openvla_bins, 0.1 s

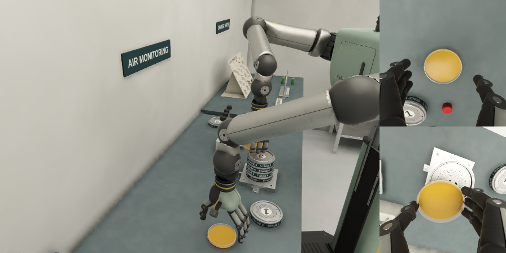R 262 68 1062, 1 90 43, 2 43 -90, 84, tips 0 -55 145, 23 42 147, 0 47 147, -23 42 147. L 102 301 816, 1 90 43, -86 -22 47, 117, tips 0 69 145, 23 -67 147, 0 -67 147, -23 -67 147. Base. Camera 681, -1 -90 -43

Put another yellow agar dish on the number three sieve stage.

134 130 124 128 128 128 140 128 128 128 128 128 128 128 128 128 128 128 128 128 128 128 128 128 128 239 128 128 128 128 128 128 128 128 128 128 128 128 128 128 128
